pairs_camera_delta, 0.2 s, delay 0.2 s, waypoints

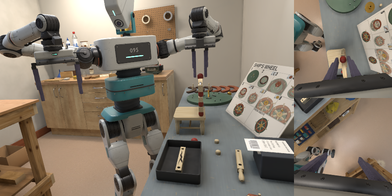R -330 -16 750, 9 96 25, -87 20 -44, 128. L 247 -109 892, 9 96 25, 97 -3 -24, 36. Base. Camera 392, -9 -96 -25

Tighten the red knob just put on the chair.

L: position x=+0 y=+0 z=+0 rotation rx=-2.2 ry=-23.1 rz=-6.1 | base forward=+0 left=+0 turn_left=+0.0
